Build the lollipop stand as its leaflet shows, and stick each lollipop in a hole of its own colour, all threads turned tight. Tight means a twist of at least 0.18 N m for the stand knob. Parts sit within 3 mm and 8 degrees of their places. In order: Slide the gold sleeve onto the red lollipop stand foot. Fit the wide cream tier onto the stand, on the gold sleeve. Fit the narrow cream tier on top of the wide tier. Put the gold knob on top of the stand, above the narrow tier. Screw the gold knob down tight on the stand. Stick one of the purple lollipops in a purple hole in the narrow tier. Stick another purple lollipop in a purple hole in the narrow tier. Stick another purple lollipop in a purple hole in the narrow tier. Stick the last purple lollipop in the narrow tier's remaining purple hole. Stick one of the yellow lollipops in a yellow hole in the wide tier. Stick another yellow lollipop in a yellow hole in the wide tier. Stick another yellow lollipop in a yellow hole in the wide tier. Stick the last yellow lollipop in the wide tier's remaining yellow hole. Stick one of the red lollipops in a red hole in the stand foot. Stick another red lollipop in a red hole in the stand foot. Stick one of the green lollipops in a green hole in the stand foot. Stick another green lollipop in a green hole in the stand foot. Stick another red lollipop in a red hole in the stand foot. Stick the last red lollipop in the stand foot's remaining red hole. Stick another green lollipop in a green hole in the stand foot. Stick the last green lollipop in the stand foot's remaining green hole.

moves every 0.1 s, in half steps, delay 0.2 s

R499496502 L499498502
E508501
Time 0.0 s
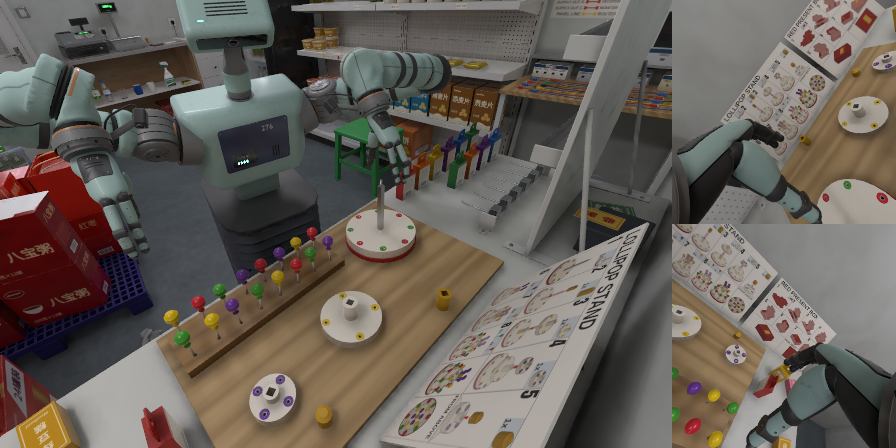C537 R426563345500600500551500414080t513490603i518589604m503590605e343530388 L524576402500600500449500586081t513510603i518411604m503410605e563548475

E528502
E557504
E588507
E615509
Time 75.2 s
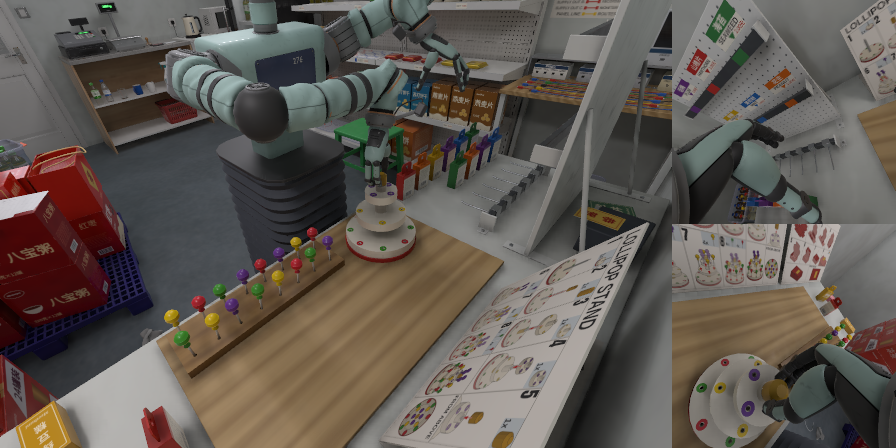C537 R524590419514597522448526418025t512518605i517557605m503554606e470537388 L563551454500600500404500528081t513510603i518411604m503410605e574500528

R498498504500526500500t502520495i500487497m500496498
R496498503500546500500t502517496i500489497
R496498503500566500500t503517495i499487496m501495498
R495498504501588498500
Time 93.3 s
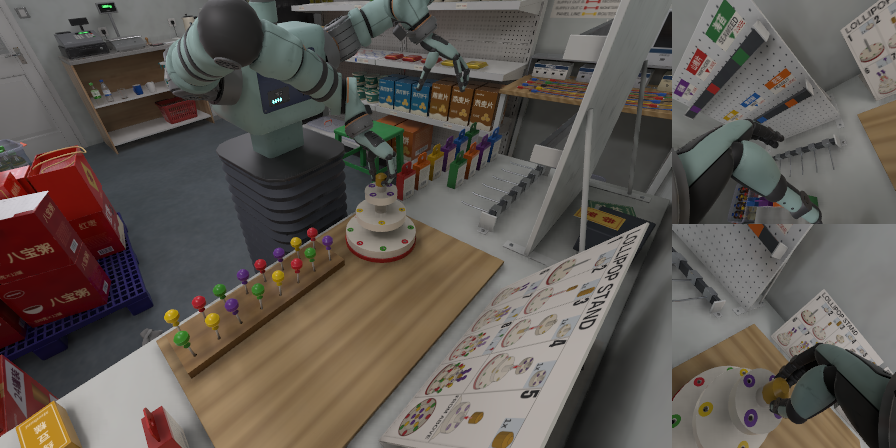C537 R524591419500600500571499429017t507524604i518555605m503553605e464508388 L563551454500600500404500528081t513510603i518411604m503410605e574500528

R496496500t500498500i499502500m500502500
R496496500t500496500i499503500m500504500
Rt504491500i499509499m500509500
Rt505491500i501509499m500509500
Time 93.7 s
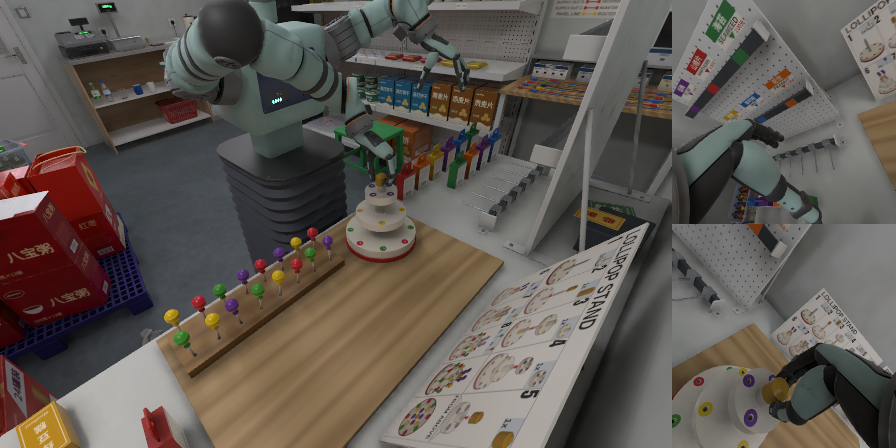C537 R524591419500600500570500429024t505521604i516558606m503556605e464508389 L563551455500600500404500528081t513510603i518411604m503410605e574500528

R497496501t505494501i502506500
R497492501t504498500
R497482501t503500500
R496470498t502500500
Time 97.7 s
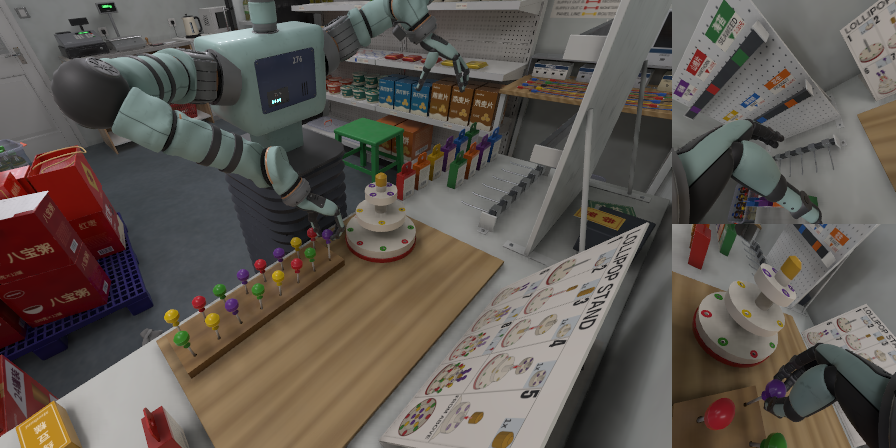C537 R492607397500600500598500483019t513522605i518554606m503553605e417518372 L563551454500600500404500528081t513510603i518411604m503410605e574500528

R545408530499534502500e552442517
R551416535499536502500e572436526
R558422539500536500500
R568436547500534500500
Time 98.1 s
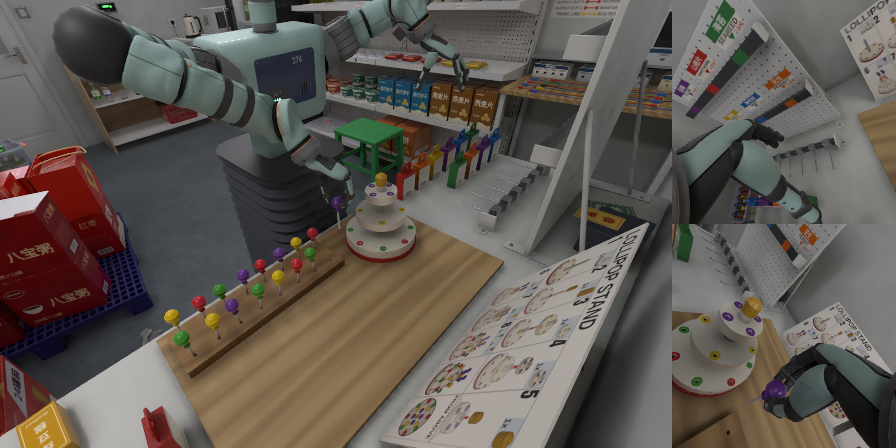C537 R501588402500600500591500459019t513522605i518554606m503552605e428504376 L563551454500600500404500528081t513510603i518411604m503410605e574500528

R570448550500530500500
R562464546500522500500
R543480533498514499500
R520490518
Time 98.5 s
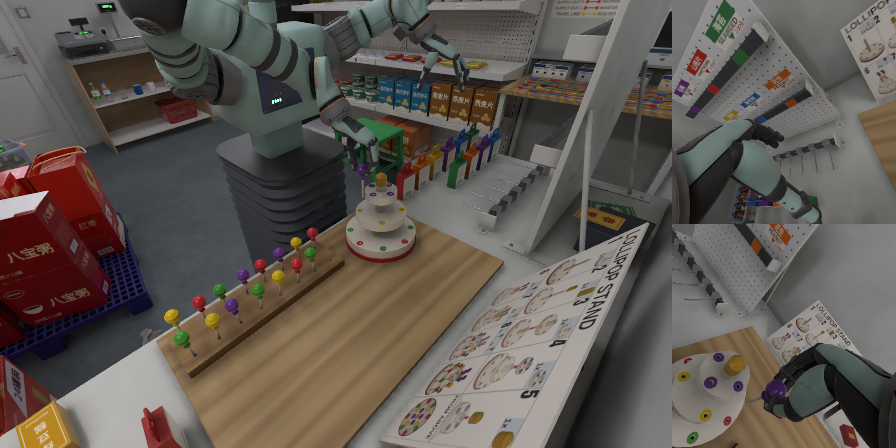C537 R516577412500600500580500440019t513522605i518554606m503552605e448493386 L563551454500600500404500528081t513510603i518411604m503410605e574500528

R503494504501502498500
hold
hold
hold
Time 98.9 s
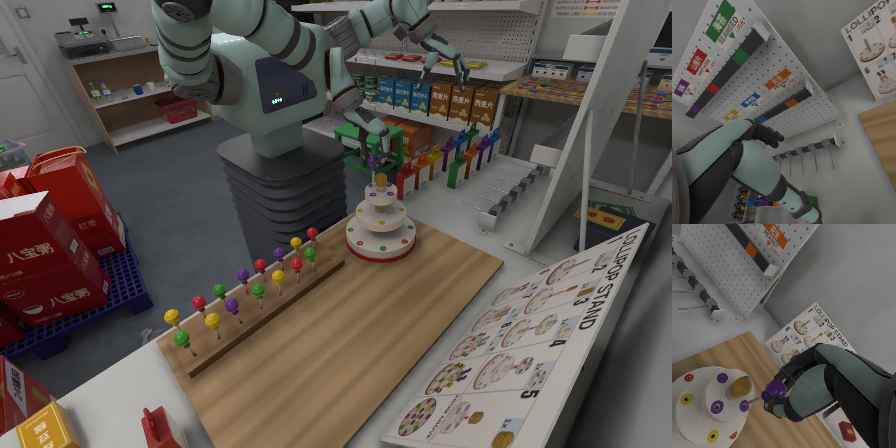C537 R519576414500600500578500437019t513522605i518554606m503552605e451492389 L563551454500600500404500528081t513510603i518411604m503410605e574500528

R497506501
R497512501
R497516501
R497518501
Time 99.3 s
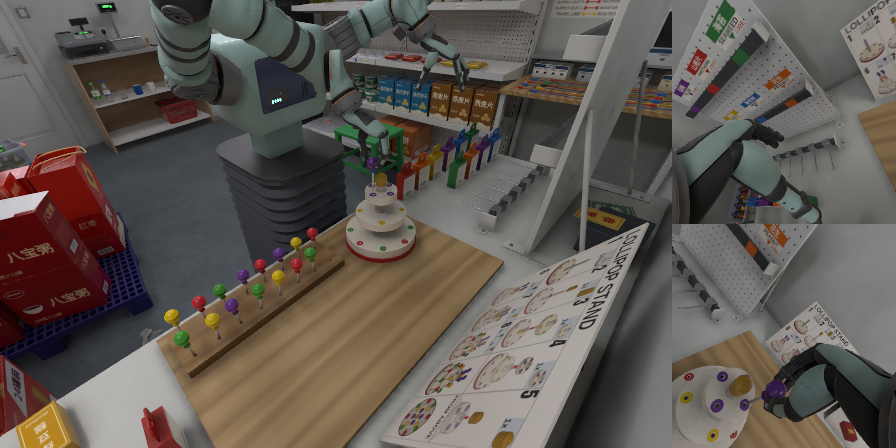C537 R519577414500600500578500437019t513522605i518554606m503552605e452494388 L563551455500600500404500528081t513510603i518411604m503410605e574500528

R497512501
hold
hold
hold
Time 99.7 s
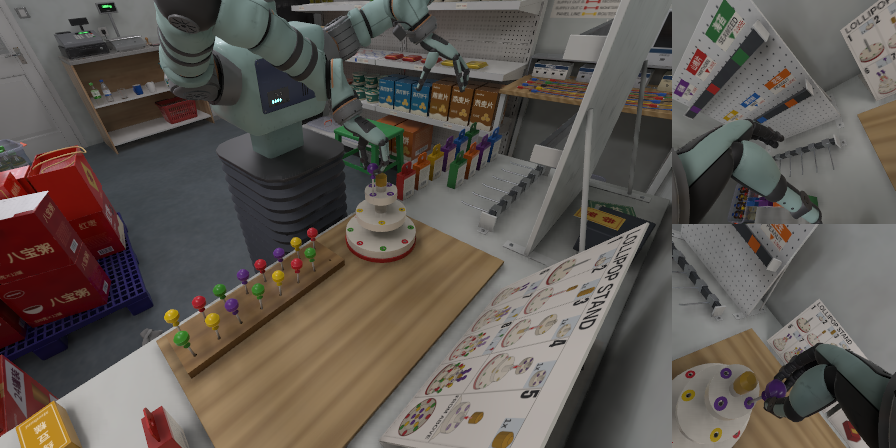C537 R519580414500600500578500437019t513522605i518554606m503552605e453496388 L563551454500600500404500528081t513510603i518411604m503410605e574500528

R497504501t500506499i500495499m500498499
R498510499t500501500i500499500m500499500
R498510499t500499500i500501500m500501500
R497508501t500499500i500502500m500502500
Rt500498500i500502500m500503500
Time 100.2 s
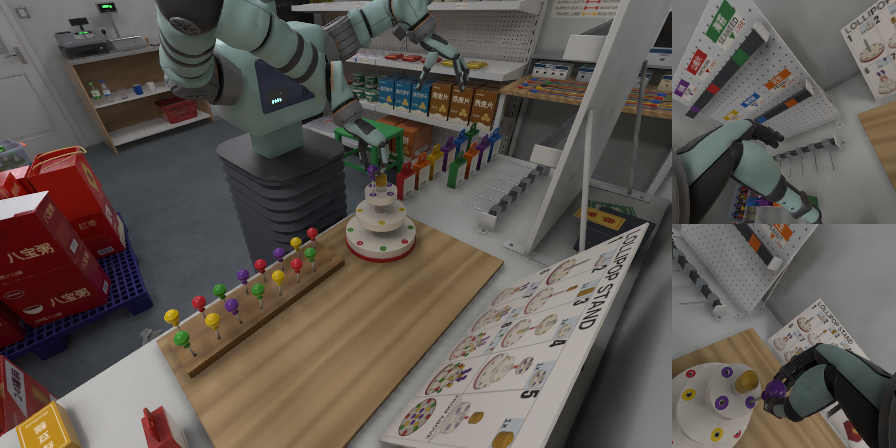C537 R519582414500600500578500437020t513521605i518555606m503553606e454497387 L563551454500600500404500528081t513510603i518411604m503410605e574500528

Rt500497500i500503500m500503500
R497494501t500492500i500508500m500510500
R497490501i500509499m500511499
R495484497t500496499
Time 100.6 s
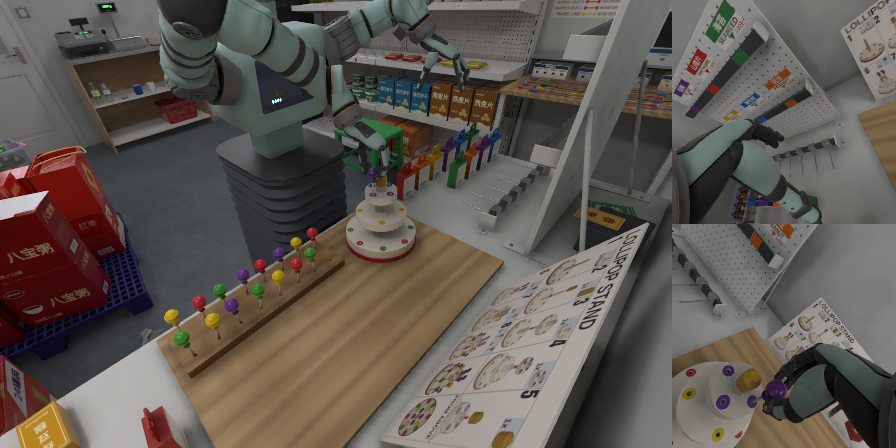C537 R519583414500600500578500437026t512518605i518558606m503556606e454497387 L563551454500600500404500528081t513510603i518411604m503410605e574500528

R489482491500498500500m501504500
R474496472500494500500
R459512454500490500500
R442524443503488499500i499500500e420526458
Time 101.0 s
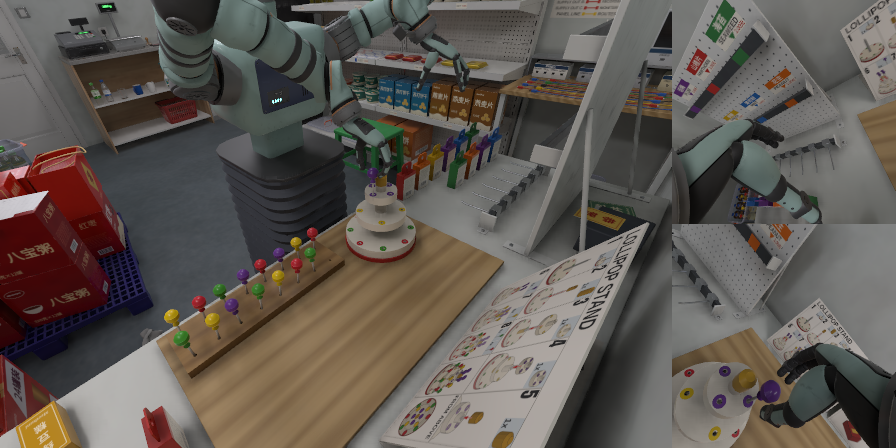C537 R518581412500600500579500438040t512513604i518566605m503566605e449497385 L563551455500600500404500528081t513510603i518411604m503410605e574500528

R429530438504484500500
R423534446504480502500
R419538455502480501500
R415542467503480499500
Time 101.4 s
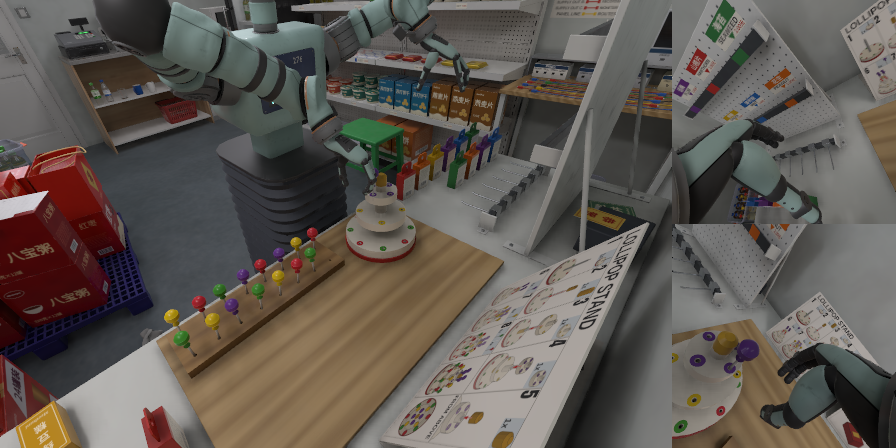C537 R502588398500600502586501449040t512513604i517566605m504566605e428504376 L563551454500600500404500528081t513510603i518411604m503410605e574500528

R413544475504480500500
R413544479504482502500e412524506
R414546482504484502500e418520512
R415548485502488501500e425524516
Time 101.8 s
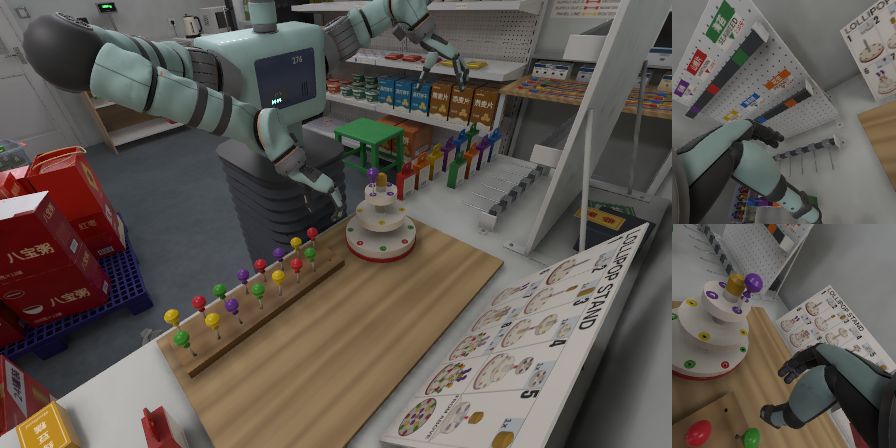C537 R486597392500600505592502461040t512513604i517566605m504566605e405511375 L563551454500600500404500528081t513510603i518411604m503410605e574500528

R418546487502494501500
R431540492
R450530495
R473516499
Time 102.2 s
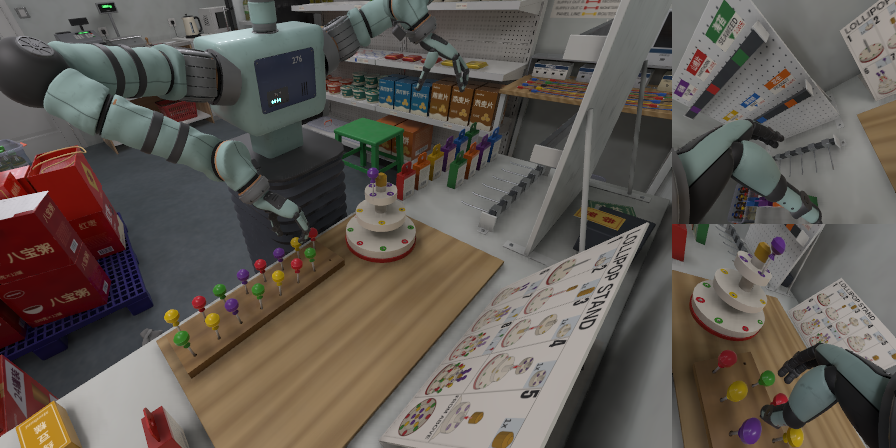C537 R467607389499600506595503469040t512513604i517566605m504566605e389516379 L563551454500600500404500528081t513510603i518411604m503410605e574500528

hold
hold
hold
hold
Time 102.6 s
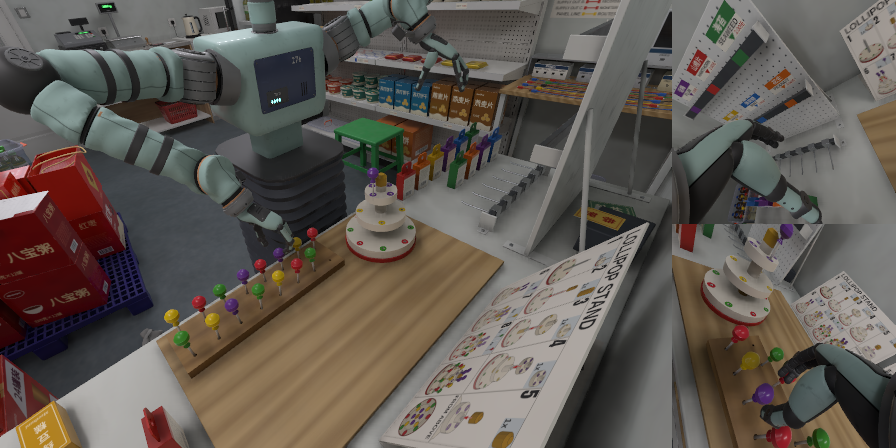C537 R462611388499600506595503468040t512513604i517566605m504566605e387517380 L563551454500600500404500528081t513510603i518411604m503410605e574500528

hold
R501496503
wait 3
R500510504498498499500t500505500i500495500m500495500
R498524508497498496500
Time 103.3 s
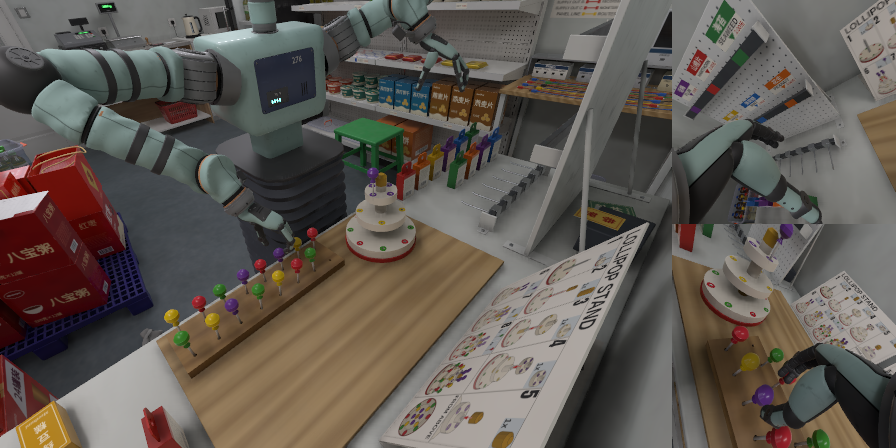C537 R463611389499600506595503468040t512513604i517566605m504566605e387517380 L563551454500600500404500528081t513510603i518411604m503410605e574500528

R499526506i500495500m500495500
R500520504t500504500i500495500m500495500
R500510504i500495500m500495500
Rt500503500i500495500m500495500
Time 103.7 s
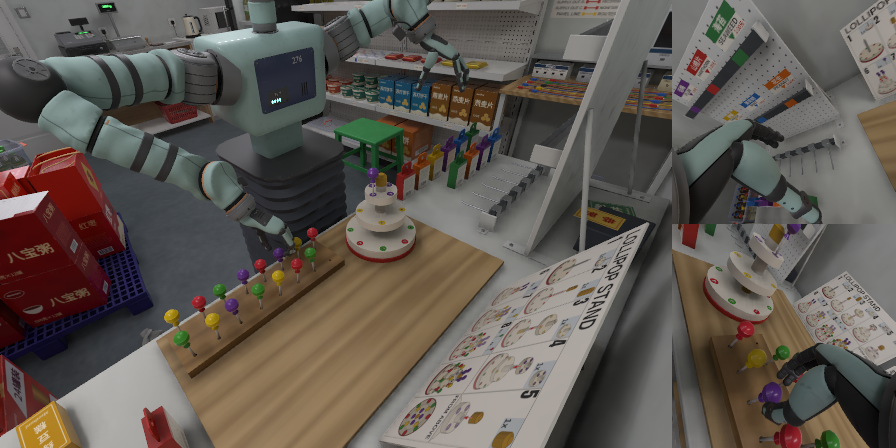C537 R463616389500600505595502469029t512518604i517560605m504560605e389522378 L563551454500600500404500528081t513510603i518411604m503410605e574500528

R499498502t500503500i500495500m500495500
Rt500503500i500495500m500495500
Rt500499500i500495500m500495500
Rt500502500i500499500m500499500
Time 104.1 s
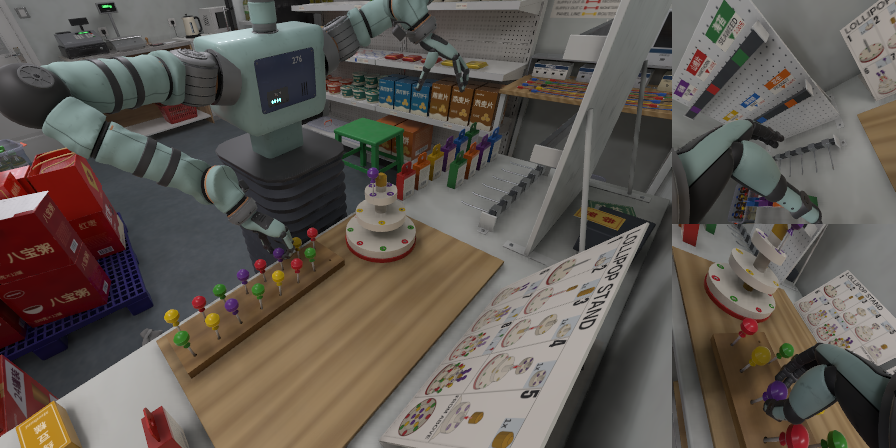C537 R463617390500600505595502469022t513520604i517555605m504555606e389522378 L563551454500600500404500528081t513510603i518411604m503410605e574500528

R499496506493500501500t501507499i500498499m500499499
R497492510488500500500t501512497i500496498
R498478508t501512497i500495498m500498498
R501460503t501511497i500492498m500495498
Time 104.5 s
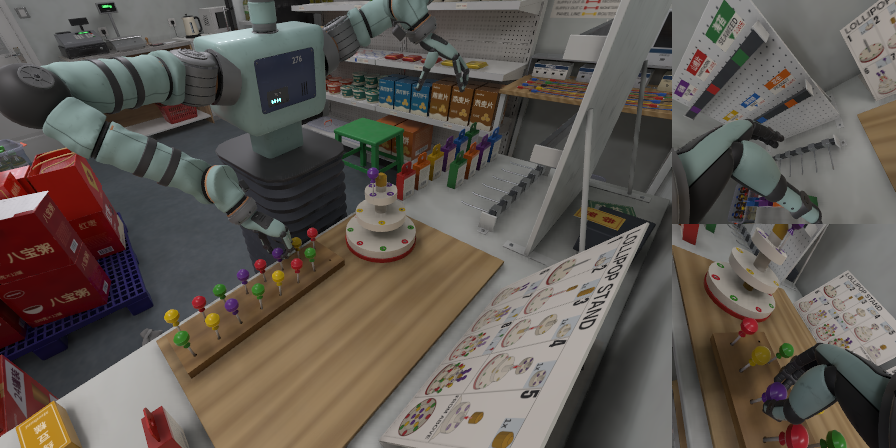C537 R463617390500600502595501469021t513520604i517554605m504554606e389523378 L563551454500600500404500528081t513510603i518411604m503410605e574500528

R509450500498500499500t500510498
R516446495
R535436490500504500500t500507499i500495499m500496499
R553426486500508500500e530462496
